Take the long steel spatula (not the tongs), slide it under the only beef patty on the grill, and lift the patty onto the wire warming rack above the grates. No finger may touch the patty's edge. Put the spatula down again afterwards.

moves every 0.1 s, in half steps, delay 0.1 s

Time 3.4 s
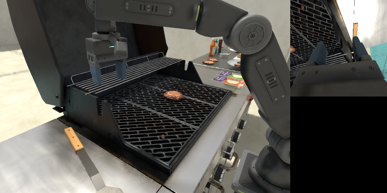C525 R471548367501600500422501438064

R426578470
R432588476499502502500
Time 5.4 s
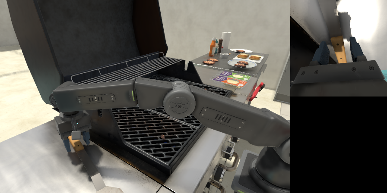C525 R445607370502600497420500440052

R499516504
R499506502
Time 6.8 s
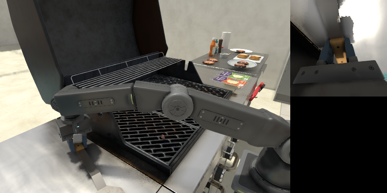C525 R445607370502600497422500438030

R514420486502478501500
R523402485501470503500
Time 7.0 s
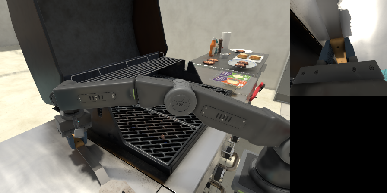C525 R446599368502600498427500432030

R531396486501464503500
R540396490501458503500
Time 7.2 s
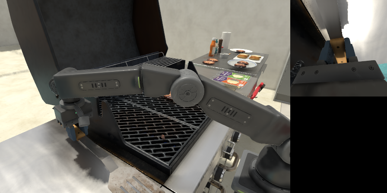C525 R448591367501600499434500425030

R547398494502454501500
R555406502502452501500
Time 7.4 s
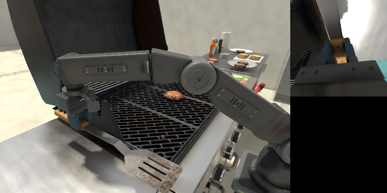C525 R453580366500600500447500415030

R558414505501450503500
R561424508501448503500
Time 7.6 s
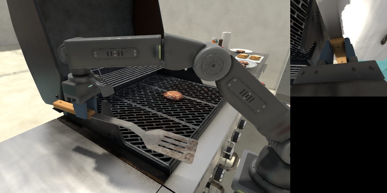C525 R459570367500600500463500407030

R559432507502448501500
R557446509500450500500
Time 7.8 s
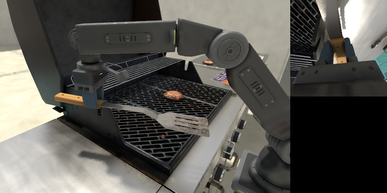C525 R465562367498600501482500402030

R555460508499450502500
R550476508500450504500
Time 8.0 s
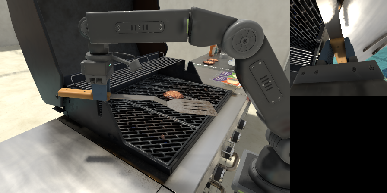C525 R473556368497600500506500400030

R548490508500450504500
R546508509499448504500
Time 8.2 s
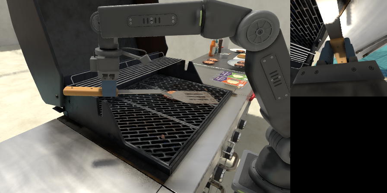C525 R477555369496600500520501402030

R541522509499448504500
R539538510499450504500
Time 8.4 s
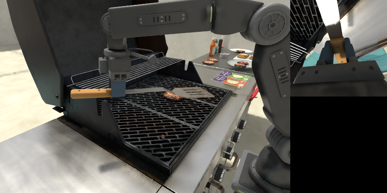C525 R481557370494600498539501408030

R538550508498450506500
R535562509496450505500
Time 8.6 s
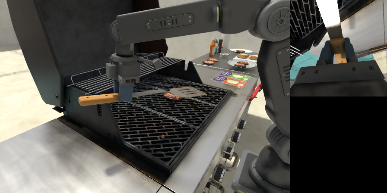C525 R485561371493600496555501416030

R535568509496450505500
R535572509496450505500
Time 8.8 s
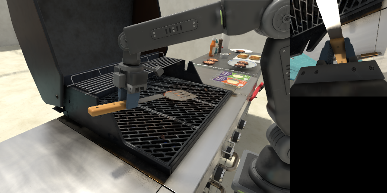C525 R489568372492599493570501428030

R533570508494450504500
R528566511495458502500
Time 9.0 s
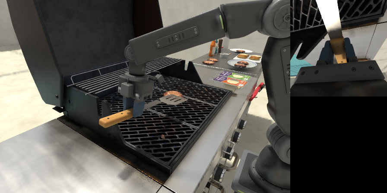C525 R494578373491599489584501446030

R522558510497470501500
R514544508500484500500
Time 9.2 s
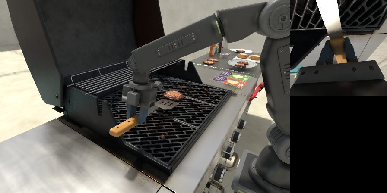C525 R496583374492599487589501455030

R508528507
R502514505500500500500
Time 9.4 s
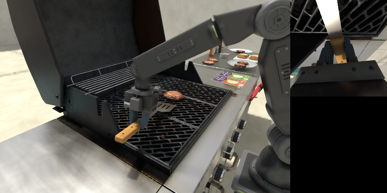C525 R497587375492599486591501459030

hold
hold
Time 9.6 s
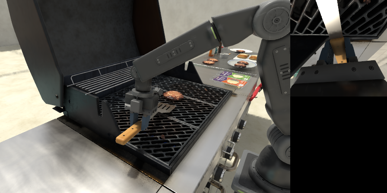C525 R497589375493599487591501459030

R500498500
hold
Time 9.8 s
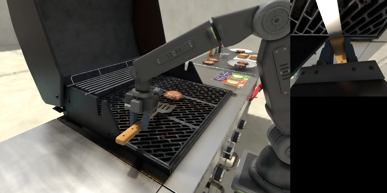C525 R497589375493599487591501459030

R526500561
R572504666
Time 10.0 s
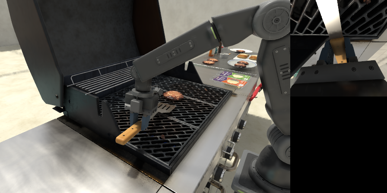C525 R497589376493599487591501459030

R584506686
R552502605
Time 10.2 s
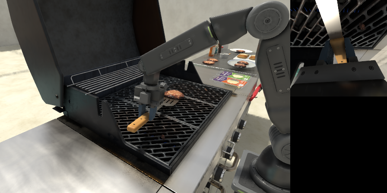C525 R506589397492599486591501459030

hold
hold
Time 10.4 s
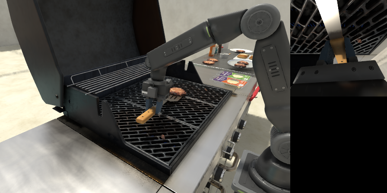C525 R510590404492599486591501459030

hold
hold
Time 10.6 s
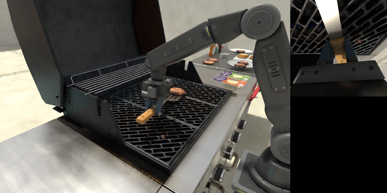C525 R510590404492599486591501459030

R498494499
R500490500503500499500
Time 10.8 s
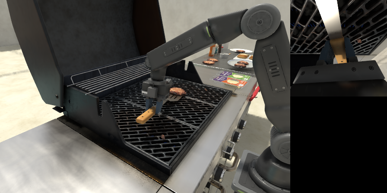C525 R510590404492599486591501459030

R507492515
R513498528
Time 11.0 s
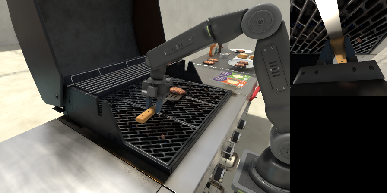C525 R510589404492599486591501459030

R513508528
R507514515
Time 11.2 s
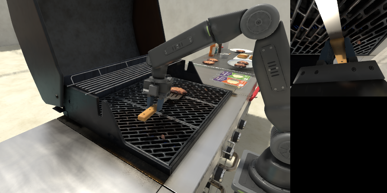C525 R512589407492599486591501459030

hold
R506502517
